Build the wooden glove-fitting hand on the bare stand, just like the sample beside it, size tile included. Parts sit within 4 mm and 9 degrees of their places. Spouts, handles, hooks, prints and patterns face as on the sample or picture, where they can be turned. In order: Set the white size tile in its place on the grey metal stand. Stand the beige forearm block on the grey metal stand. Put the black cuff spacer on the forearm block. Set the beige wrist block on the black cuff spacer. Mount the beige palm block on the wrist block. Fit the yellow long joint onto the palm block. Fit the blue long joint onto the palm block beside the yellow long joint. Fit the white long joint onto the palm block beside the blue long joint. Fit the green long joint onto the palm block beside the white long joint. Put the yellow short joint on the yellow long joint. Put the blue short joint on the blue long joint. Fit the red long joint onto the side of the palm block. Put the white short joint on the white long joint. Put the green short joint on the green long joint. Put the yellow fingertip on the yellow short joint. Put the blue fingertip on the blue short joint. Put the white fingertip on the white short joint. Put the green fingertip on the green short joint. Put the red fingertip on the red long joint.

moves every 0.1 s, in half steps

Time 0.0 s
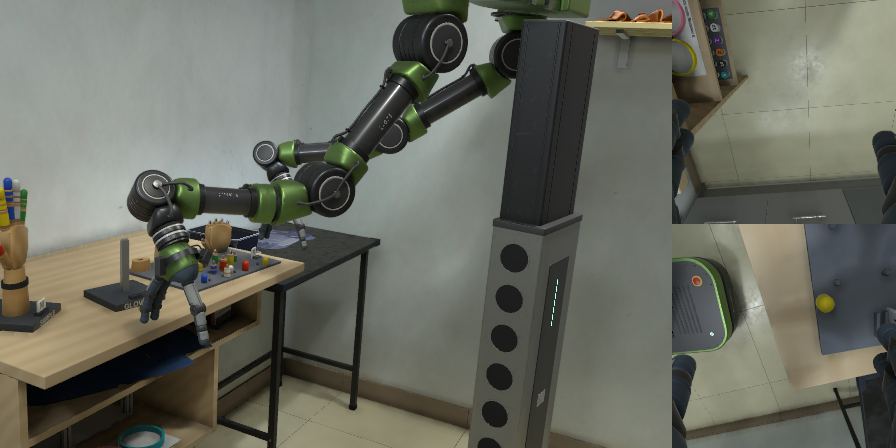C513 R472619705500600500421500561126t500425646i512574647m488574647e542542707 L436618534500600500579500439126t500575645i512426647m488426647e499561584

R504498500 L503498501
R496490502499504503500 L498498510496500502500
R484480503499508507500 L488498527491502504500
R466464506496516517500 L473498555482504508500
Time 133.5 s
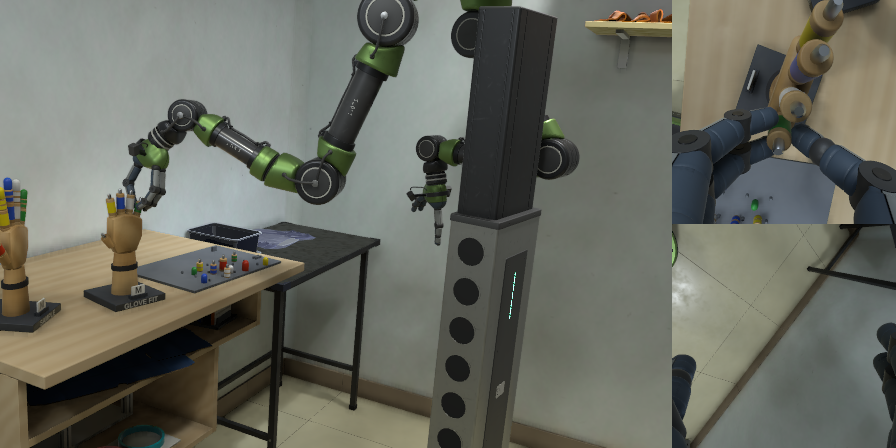C513 R576608735496587549466452581126t500425646i512574647m488574647e642547671 L391585635481595474410494543009t500513645i512487646m488488645e496563625

L509468511502502499500t500504500i500496500m500495500
L520454526502508499500t500514500i500487500m500486501
L531452543501516497500t500515500i500485500m500484501
L540470559501528493500i500489500m500489500
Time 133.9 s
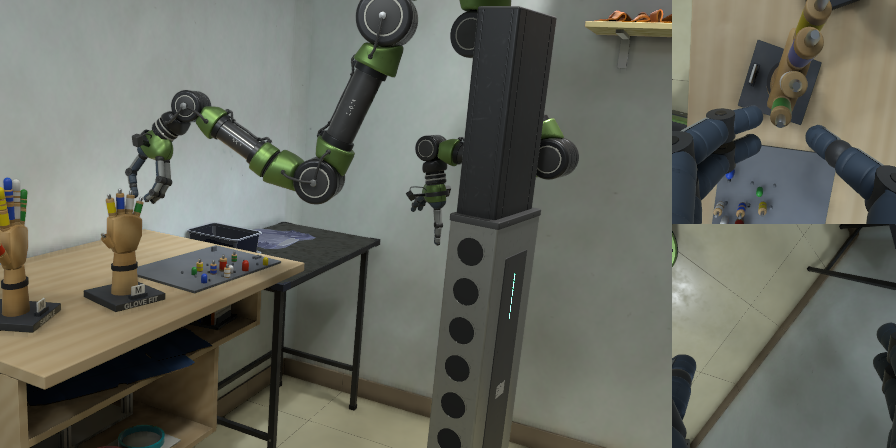C513 R576608735496587549466452581126t500425646i512574647m488574647e642547671 L393579639481595476412494547035t500527645i512474646m488474646e496563626

L544494568502540490500t500505500m500495500
L543518571503548488500
L542532569505550487500
L540542568505552487500
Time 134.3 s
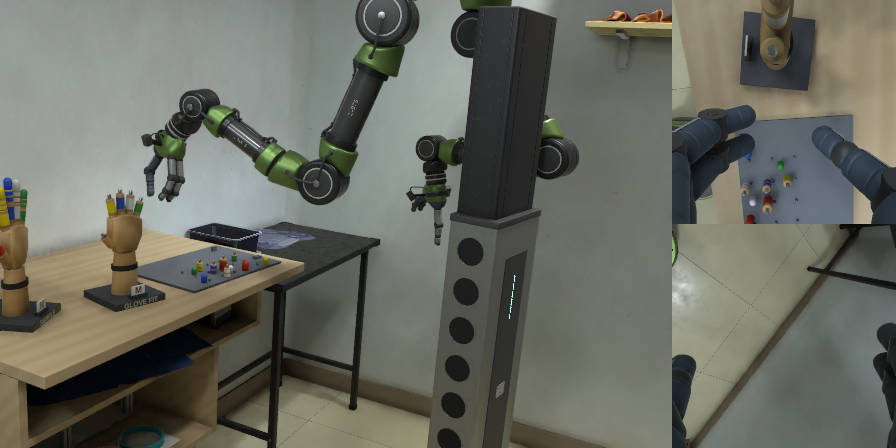C513 R576608735496587549466452581126t500425646i512574647m488574647e642547671 L400582650482597482425499567041t500529645i512471646m488472646e498564626

L539548566505552487500
L538552564505552487500
L537554562505552487500
L537556562505552487500
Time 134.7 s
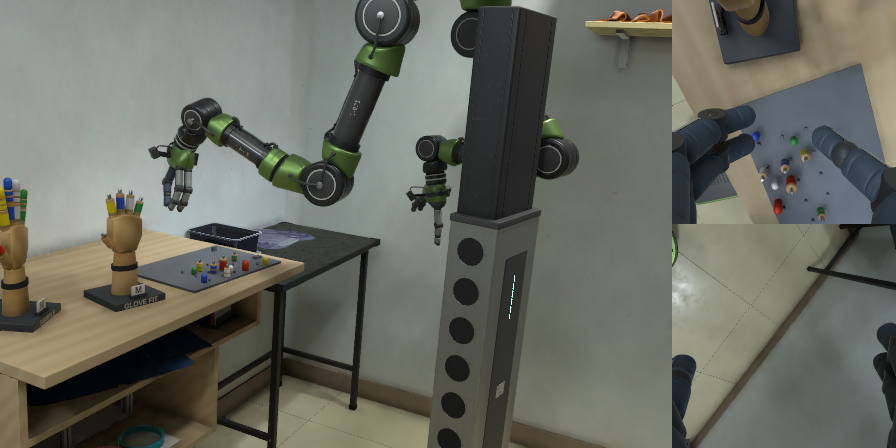C513 R576608735496587549466452581126t500425646i512574647m488574647e642547671 L405590660484598488446502584041t500529645i512471646m488472646e500564627

L535556561505554487500
L534558560505554487500
L534558560505552485500
L533560558503552488500
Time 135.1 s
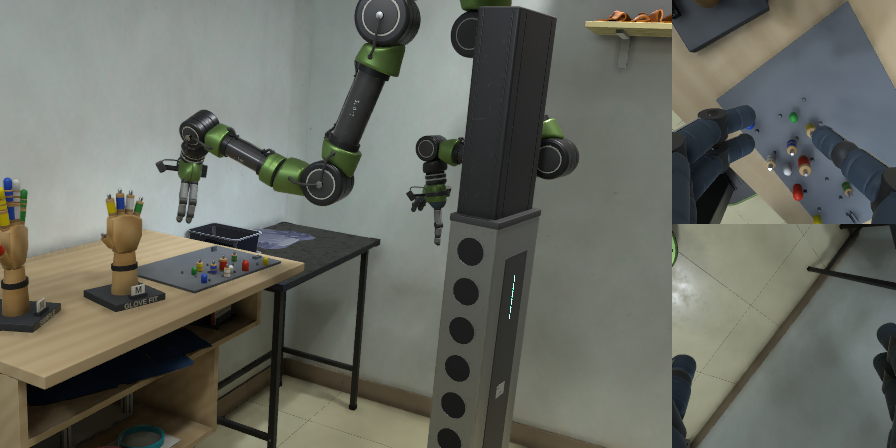C513 R576608735496587549466452581126t500425646i512574647m488574647e642547671 L410598668488599493469503595041t500529645i512471646m488472646e500564628

L533562558503552488500
L531564554505552487500
L529566553505552487500
L528572551505550487500
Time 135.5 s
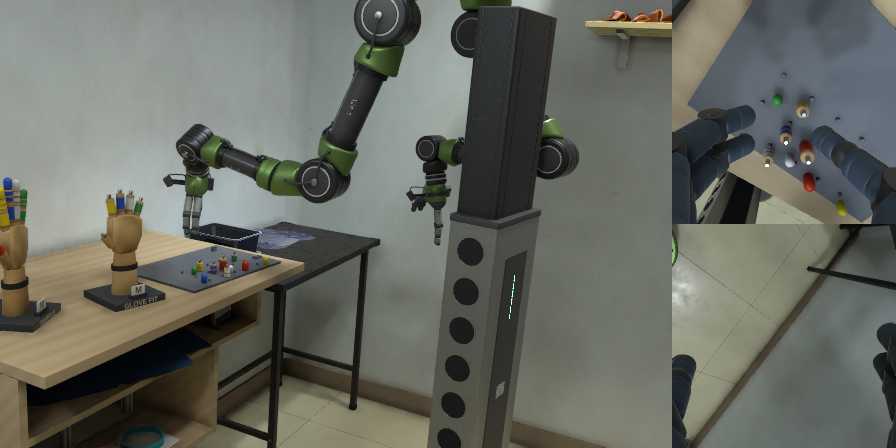C513 R576608735496587549466452581126t500425646i512574647m488574647e642547671 L415609678495600498500502600041t500529645i512471646m488472646e498563630

L526578546503548488500
L521576535502536490500
L516570523502524495500
L509546511
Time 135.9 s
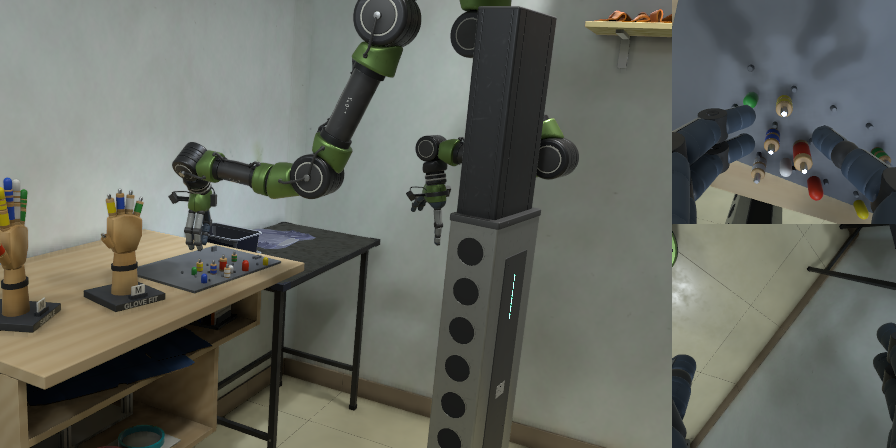C513 R576608735496587549466452581126t500425646i512574647m488574647e642547671 L418619683500600500518501598041t500529645i512471646m488472646e494562632

L506526504
hold
hold
hold
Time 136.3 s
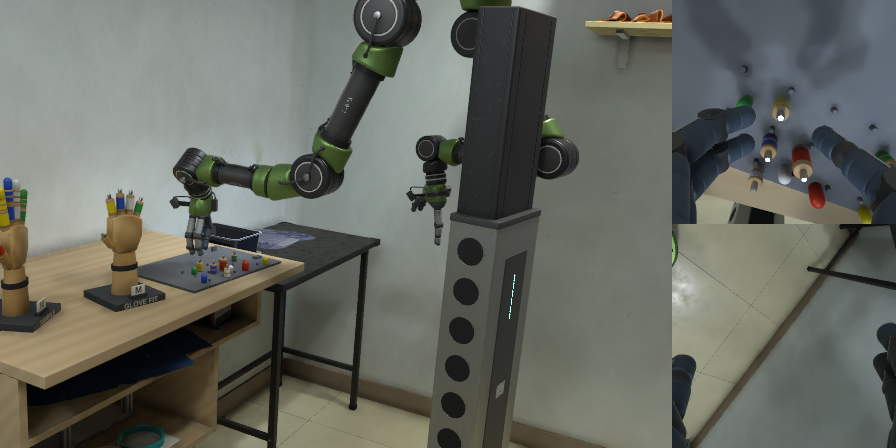C513 R576608735496587549466452581126t500425646i512574647m488574647e642547671 L418623684500600500520500598041t500529645i512471646m488472646e494561632

hold
L500510500t500496500i500504500m500504500
L500522500
L502536499t500496500i500504500m500504500
L502542499t500496500i500504500m500504500
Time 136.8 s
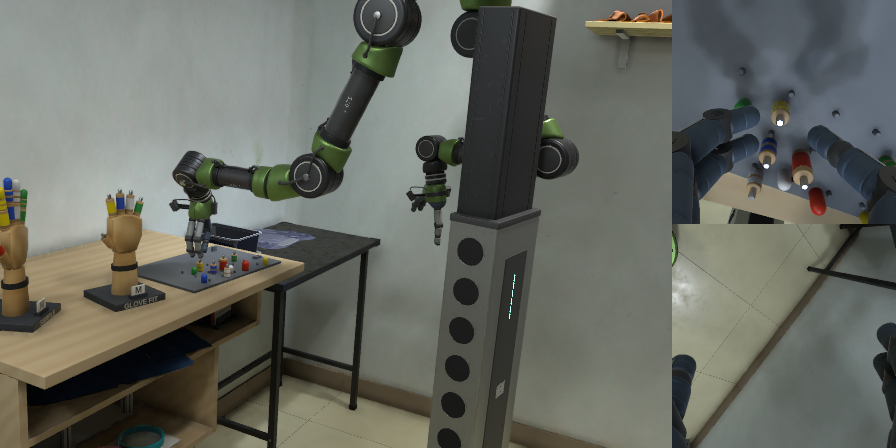C513 R576608735496587549466452581126t500425646i512574647m488574647e642547671 L418626684500600500520500598034t500526645i512475646m488475646e494561633

L502542499500500500500t500496500i500504500m500504500
L502538499t500496500i500504500m500504500
L502528499t500496500i500504500m500504500
L502520499t500496500i500504500m500504500
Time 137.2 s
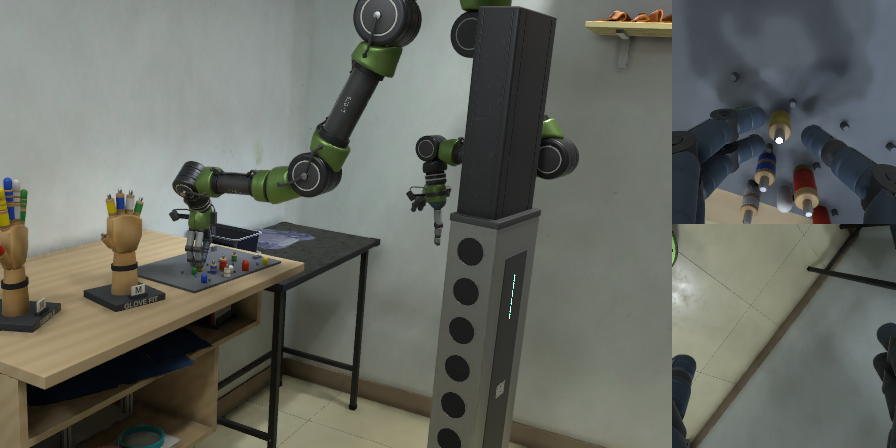C513 R576608735496587549466452581126t500425646i512574647m488574647e642547671 L418632684500600500520500598024t500521645i512479646m488480646e493561633

Lt500496500i500504500m500504500
Lt500496500i500504500m500504500
Lt500496500i500504500m500504500
Lt500496500i500504500m500504500
